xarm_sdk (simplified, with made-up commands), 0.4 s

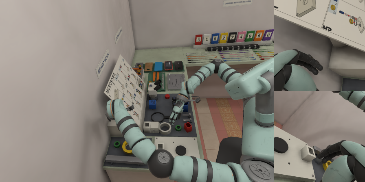R 460 -55 918, 8 29 -95, 23 92 30, 67, tips 12 0 105, 18 79 106, 3 79 105. L 733 146 1008, 0 0 -100, -92 40 0, 51, tips 13 -8 105, 18 -71 106, 4 -71 105. Base. Camera 275 596 1681, 42 -66 -62, -88 -45 -12
right.set_servo_cartesian([460.4, -54.5, 918.2, 162.3, 0.3, 165.8])
right.set_gripper_position(706)
right.move_thumb(12.2, -0.2, 104.6)
right.move_index(18.0, 79.4, 105.7)
right.move_middle(3.0, 79.2, 105.2)
left.set_servo_cartesian([732.5, 146.4, 1007.7, 179.8, 0.1, -113.5])
left.set_gripper_position(538)
left.move_thumb(12.7, -7.6, 104.6)
left.move_index(17.7, -70.9, 105.5)
left.move_middle(3.5, -71.5, 105.3)
base.move(0.0, 0.0, 0.0)

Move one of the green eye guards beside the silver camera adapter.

right.set_servo_cartesian([460.5, -54.5, 918.3, 162.3, 0.3, 165.8])
right.set_gripper_position(705)
right.move_thumb(12.3, -0.8, 104.5)
right.move_middle(3.1, 79.1, 105.2)
left.set_servo_cartesian([744.8, 155.4, 911.0, 180.0, 0.0, -117.6])
left.set_gripper_position(543)
left.move_thumb(12.9, -7.3, 104.6)
left.move_index(17.7, -70.7, 105.5)
left.move_middle(3.5, -70.7, 105.3)
